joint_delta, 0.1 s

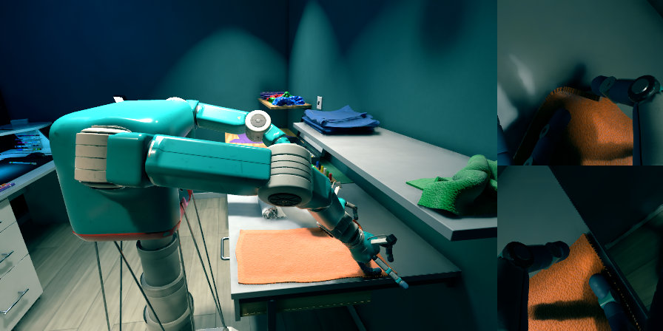R joints 85 23 -120 64 39 -35 -78, 668 -148 782, 71 1 -70, -70 -10 -71, 29, tips 0 -22 123, 95 0 110, 0 21 122, -95 0 110. L joints 87 11 -123 54 -130 36 100, 669 75 783, 72 0 -70, 70 -7 71, 30, tips 0 22 123, 95 0 109, 0 -21 122, -96 0 109. Torso joints 434. Base. Camera 276 -725 1298, 4 94 -33, 100 -5 -3

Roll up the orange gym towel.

R494487501461507518487499t500501501i501500499m500500500r499500499 L489486501456502488484492t500495499i501500499m500505499r500500499
